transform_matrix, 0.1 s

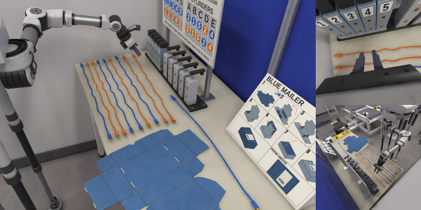R 796 359 114, 51 6 -86, 10 -99 -1, 23. Base. Camera 447 -968 847, 26 73 -63, 94 -33 0
matrix: 0.855 0.102 0.508 0.796 0.084 -0.995 0.058 0.359 0.511 -0.007 -0.859 0.114; gripper: 0.023
base: 0.000 0.000 0.000

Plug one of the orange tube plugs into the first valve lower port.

matrix: 0.814 0.265 0.517 0.802 0.218 -0.964 0.150 0.382 0.538 -0.009 -0.843 0.110
